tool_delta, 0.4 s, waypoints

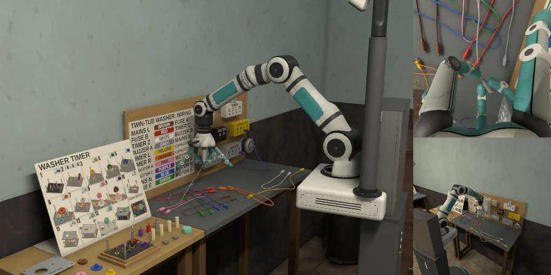R -13 614 2124, -1 100 -2, -5 2 100, 21, tips 0 -17 133, 109 -35 133, 12 14 133, -12 15 134, -112 -37 130. Base. Camera 721, 0 22 97, 100 0 0

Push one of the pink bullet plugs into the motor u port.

R480507400484502460485t500500500i503499497m493499496r509497495l500500500 B500500500
